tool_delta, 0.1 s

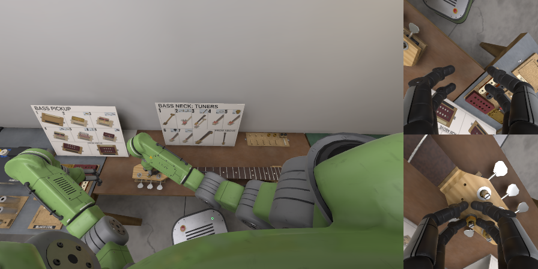R -229 728 267, -2 100 2, -67 0 -74, 3, tips 18 -11 144, 18 8 144, -18 16 146, -18 -15 146. L -492 654 157, 0 100 0, -78 0 -63, 55, tips 19 36 147, 18 -36 147, -18 -36 147, -18 35 147. Base. Head -16 57. Camera 789, 0 84 54, 100 0 0

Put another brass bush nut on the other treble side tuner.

R496509501501500557499t501499501i500500500m500492498r500507498 L499500500500500500499i500500500m500500500r500500500 B500500500
